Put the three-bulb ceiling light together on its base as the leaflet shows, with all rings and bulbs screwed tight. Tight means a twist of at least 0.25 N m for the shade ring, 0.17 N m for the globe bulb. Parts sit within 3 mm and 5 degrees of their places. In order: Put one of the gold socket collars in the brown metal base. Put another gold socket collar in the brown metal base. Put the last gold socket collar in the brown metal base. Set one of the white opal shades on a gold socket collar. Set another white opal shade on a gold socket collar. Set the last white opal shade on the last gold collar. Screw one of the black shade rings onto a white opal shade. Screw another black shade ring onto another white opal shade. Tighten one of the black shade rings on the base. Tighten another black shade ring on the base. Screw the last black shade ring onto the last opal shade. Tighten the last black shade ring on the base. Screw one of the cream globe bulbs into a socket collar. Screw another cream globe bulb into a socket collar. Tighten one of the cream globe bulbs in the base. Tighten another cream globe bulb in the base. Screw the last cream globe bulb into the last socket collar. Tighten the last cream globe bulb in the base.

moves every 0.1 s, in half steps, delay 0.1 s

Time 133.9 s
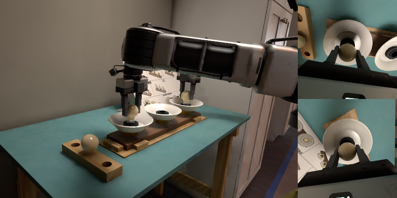C515 R551566509500600500554500416050e622521499 L488566437500600500576500565050e499505366

R500504500500526500500
hold
hold
R500504500500498500516 L500506500498502500516
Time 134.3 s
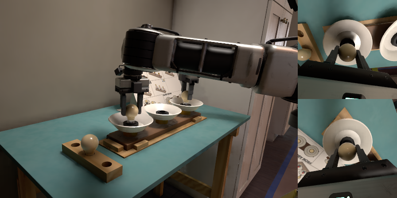C515 R551566509500600500535500406050e621522499 L488566437500600500588500548050e499506366

hold
L500502500500500500500
hold
R500498500500492500500 L500498500500492500500
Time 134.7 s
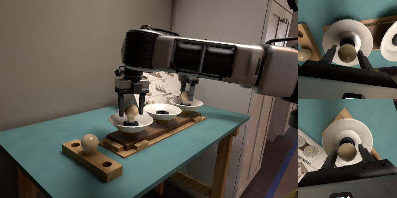C515 R551567509500600500536500407066e622522499 L488566437500600499588500548066e499506367

R500498500500450500500e502490502 L500500502500450500500
R500500500500406500500 L500500500500406500500
R500500500500384500500 L500498500500384502500
R500498500500380500500 L500498500500380502500e502486502
